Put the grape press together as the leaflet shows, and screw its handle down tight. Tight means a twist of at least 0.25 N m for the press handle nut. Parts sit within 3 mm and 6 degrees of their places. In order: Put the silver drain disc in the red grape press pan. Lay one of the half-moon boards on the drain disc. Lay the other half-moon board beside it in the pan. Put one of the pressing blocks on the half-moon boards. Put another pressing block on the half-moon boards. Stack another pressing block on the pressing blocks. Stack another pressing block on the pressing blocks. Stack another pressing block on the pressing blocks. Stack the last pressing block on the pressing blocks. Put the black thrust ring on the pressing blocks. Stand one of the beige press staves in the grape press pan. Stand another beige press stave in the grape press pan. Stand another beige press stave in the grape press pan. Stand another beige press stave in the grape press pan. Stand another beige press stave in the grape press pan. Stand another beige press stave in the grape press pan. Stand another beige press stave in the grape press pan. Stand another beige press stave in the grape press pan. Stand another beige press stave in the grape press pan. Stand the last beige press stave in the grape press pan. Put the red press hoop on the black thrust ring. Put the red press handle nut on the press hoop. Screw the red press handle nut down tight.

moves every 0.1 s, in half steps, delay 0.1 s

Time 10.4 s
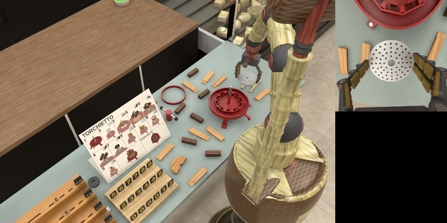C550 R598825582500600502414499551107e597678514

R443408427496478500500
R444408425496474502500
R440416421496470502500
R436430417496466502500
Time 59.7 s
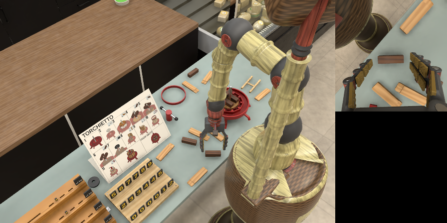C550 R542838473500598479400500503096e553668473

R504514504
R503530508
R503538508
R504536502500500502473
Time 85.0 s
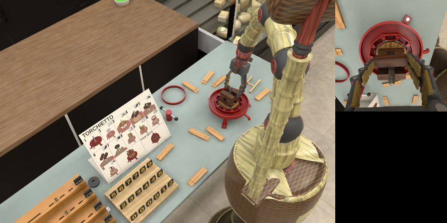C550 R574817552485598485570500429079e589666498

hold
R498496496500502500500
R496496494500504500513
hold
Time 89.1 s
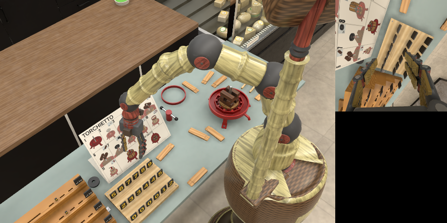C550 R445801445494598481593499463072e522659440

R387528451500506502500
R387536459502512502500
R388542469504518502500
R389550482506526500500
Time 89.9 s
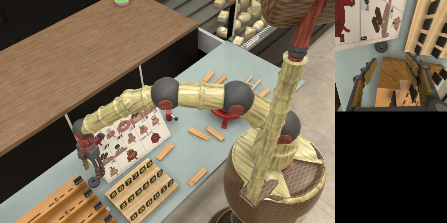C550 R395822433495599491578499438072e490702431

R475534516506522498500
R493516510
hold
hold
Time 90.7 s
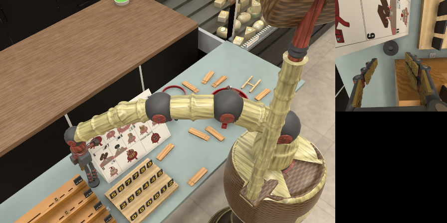C550 R390829436495600495570500428072e487710431

R506530504
R510550505
R510558505
R508556505
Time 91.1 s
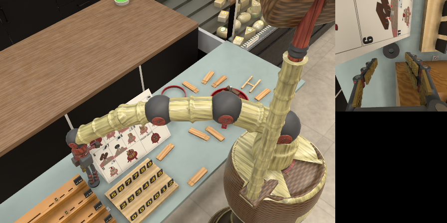C550 R390836436496600495570500428072e486715431

R508550505
R506542502500500502473
R504532500
R504522498
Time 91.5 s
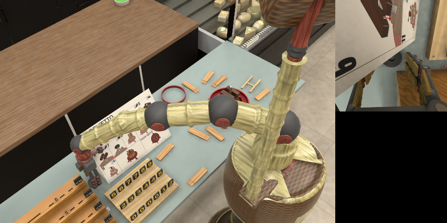C550 R391849437495600495570500428072e485725432

hold
hold
hold
hold
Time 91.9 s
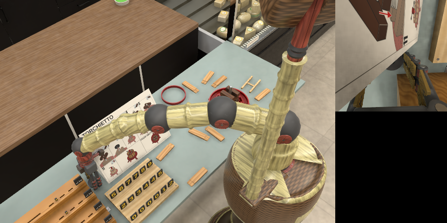C550 R391851437495600495570500428061e485726432

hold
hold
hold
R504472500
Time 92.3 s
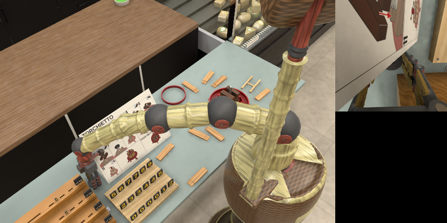C550 R391851437495600495570500428056e485726432

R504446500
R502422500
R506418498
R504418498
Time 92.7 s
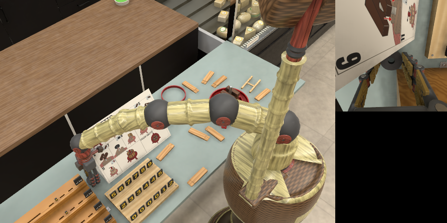C550 R391842437495600495570500428056e486718432

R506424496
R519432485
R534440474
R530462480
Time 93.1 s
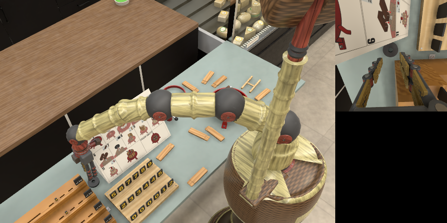C550 R392827436494600495570500428045e488705431

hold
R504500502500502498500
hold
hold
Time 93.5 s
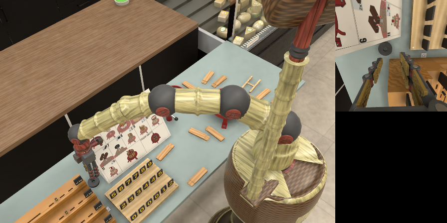C550 R395823434495600495569500428045e490700430

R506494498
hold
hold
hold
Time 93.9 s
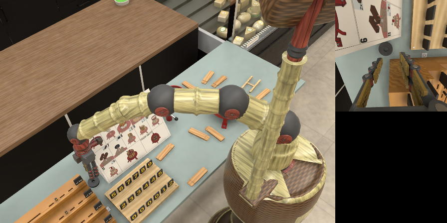C550 R395823434495600495569500428045e490699430

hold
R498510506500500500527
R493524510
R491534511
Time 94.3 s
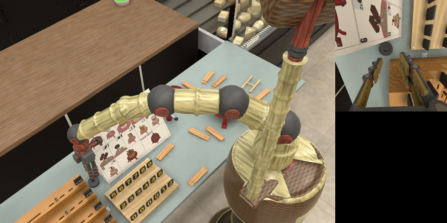C550 R395823434495600495569500428045e490700430

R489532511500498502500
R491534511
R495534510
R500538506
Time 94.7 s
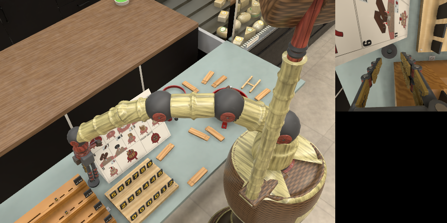C550 R392832437495600495570500428053e487709431

R502538502
R502540500
R504540500
R504536500
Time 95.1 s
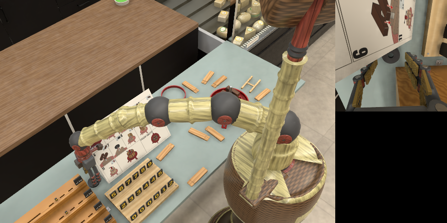C550 R391841437495600495570500428072e486717432

R504532500500500500470
R504528498
R504524498
R502510498500500502500
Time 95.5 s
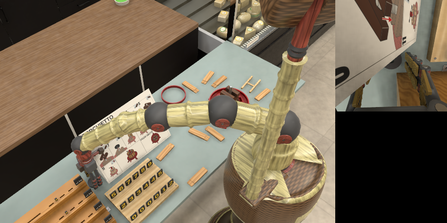C550 R391850437496600495570500428072e485726432

hold
R504496500
hold
hold
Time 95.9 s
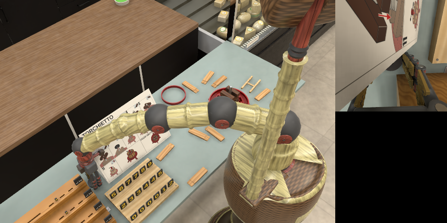C550 R391851437495600495570500428056e485726432

hold
R504500500
hold
hold
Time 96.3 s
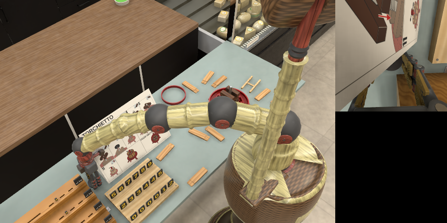C550 R391851437495600495570500428055e485726432

R504490500
R504480500
R504468500
R506456500
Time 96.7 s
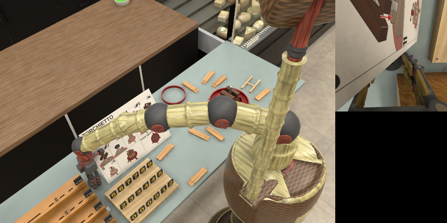C550 R391849437495600495570500428055e485725432

R506440498
R504426498
R502420500
R506422498
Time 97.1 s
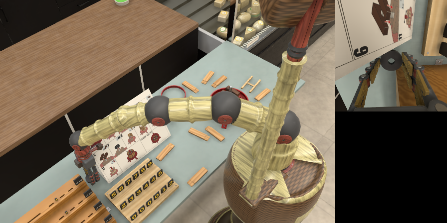C550 R391837437494600495570500428055e486715432

R517426489
R534428476
R562436471
R586440470
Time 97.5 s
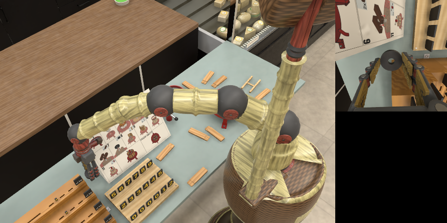C550 R395823434494600495570501428055e490700430

R606446484498500500500
R614448505496500502500
R618454525
R615456541496498500500
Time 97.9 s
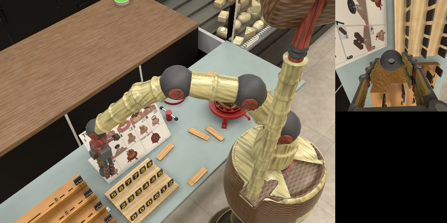C550 R418812432492599494570501428055e503677429

R613460551496498500500
R610464558496498500500
R609466564498496500500
R607466570
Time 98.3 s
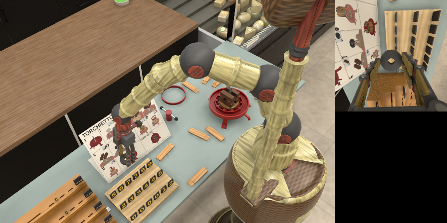C550 R441804443491599491571500429055e519661435

R605468574500498500500
R603472576500498500500
R602474580
R600474582500498498500
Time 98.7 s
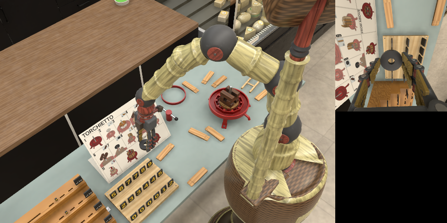C550 R463798458489599490572501431055e534651441

R598474584
R598476584502498496500
R600478584
R602480584502498496500
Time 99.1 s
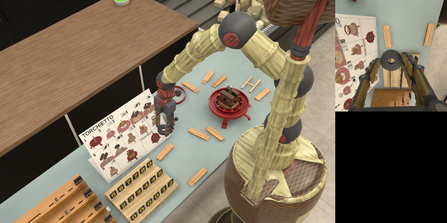C550 R484794475490599490573500432055e548645447

R600482586504498496500
R600484586
R602486584504500494500
R602486586506500494500
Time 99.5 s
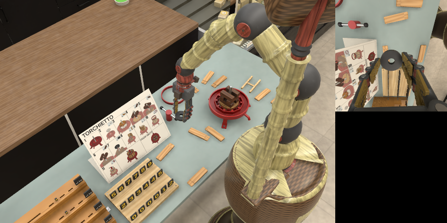C550 R505791492491599491574501432055e559641452

R602490586506500494500
R602494586506502494500
R604500586504502494500
R604502586504502494500
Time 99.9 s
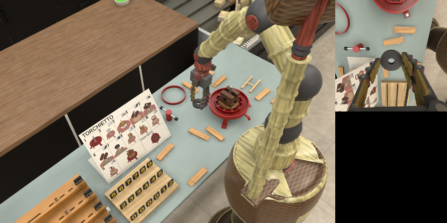C550 R526790510494600495573501432055e568640457

R602508586504504494500
R602512584
R600518584502504498500
R598522586
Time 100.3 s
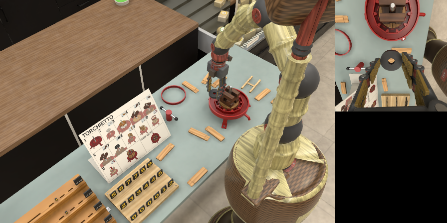C550 R548792527496600496572500431055e575642466

R590524581500504500500
R583524574500504500500
R564520559500502500500
R543512539500502500500
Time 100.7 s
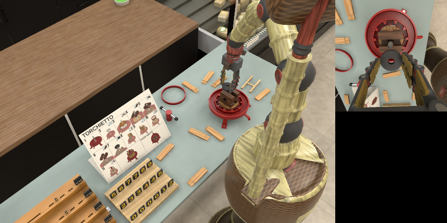C550 R566798543494600495570500429055e582648478

R523504520
R508498505
hold
hold
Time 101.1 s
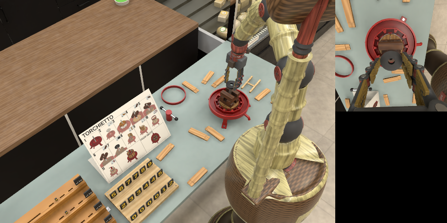C550 R570799547494600495570500428055e584651483

hold
hold
R502496500
R502496500
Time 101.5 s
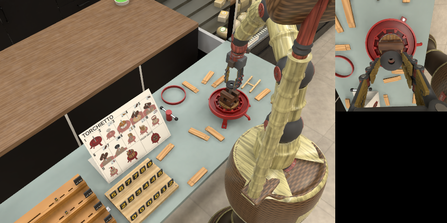C550 R570800547495600495570500428055e584651483

R500496498
hold
hold
hold
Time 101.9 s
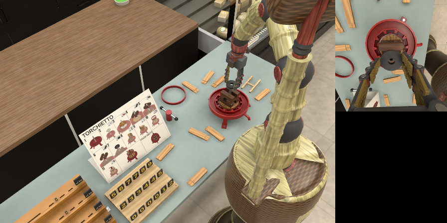C550 R570800548495600495570500428055e584651483

R498510496
R496526496
R496540496
R498544496
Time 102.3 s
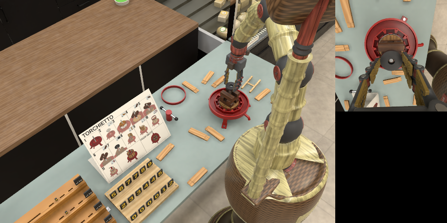C550 R570804548495600495570500428055e584653485

R500540496
R500530496502500498512
R500514496
hold
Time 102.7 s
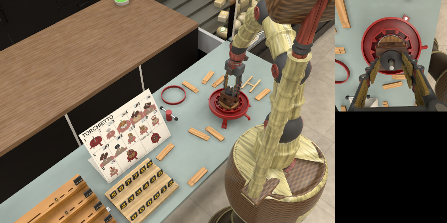C550 R570812548495600495570500428055e583658489

R500498496
hold
hold
hold
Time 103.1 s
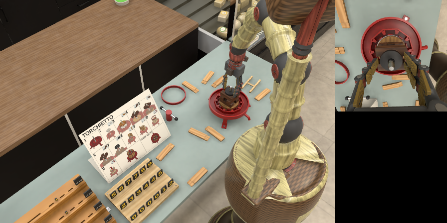C550 R570813547495600495570500428068e583658490

hold
hold
hold
R498496494
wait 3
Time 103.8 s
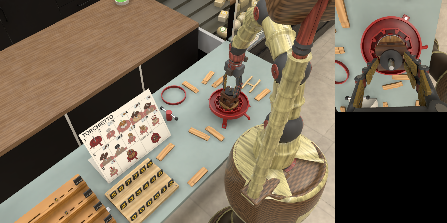C550 R569812547495600495570500428068e583658489

R502470498
R506448502500500500481
R521448512500500502500
R543474521
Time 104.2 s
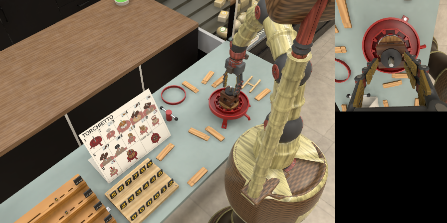C550 R570806548495600495570500428068e584654486

R569512537498502502500
R591542549498504500500
R602558552498504500500
R605560550500504502500
